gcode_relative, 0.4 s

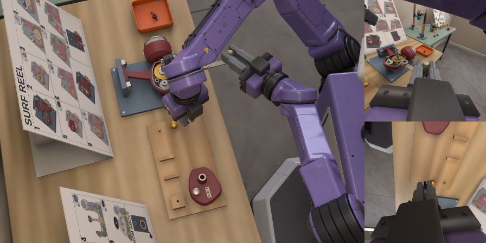R 466 -108 79, 0 1 -100, 86 51 1, 10. L 351 -232 146, 63 -75 -17, -77 -64 0, 16. Base. Camera 491 477 1321, -1 -42 -91, -100 8 -3

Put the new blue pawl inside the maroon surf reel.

T1 G91 G1 X11.9 Y-75.8 Z40.4 A-0.3 B0.0 C-0.4 S0.3
T2 G91 G1 X0.0 Y0.0 Z0.0 A0.0 B0.0 C0.0 S0.0
